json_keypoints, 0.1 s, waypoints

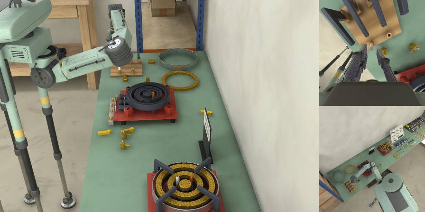R 449 354 113, 0 0 -100, 96 -27 0, 26. Base. Camera 1028 -1371 1005, -17 81 -56, 98 20 -1
{"arm": {"points": [449.6, 353.7, 233.4, 427.1, 359.8, 113.5, 471.1, 347.6, 113.3]}, "base": [0.0, 0.0, 0.000]}

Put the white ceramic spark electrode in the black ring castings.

{"arm": {"points": [449.5, 352.5, 213.3, 427.1, 358.7, 93.4, 471.1, 346.5, 93.2]}, "base": [0.2, -0.3, -0.001]}
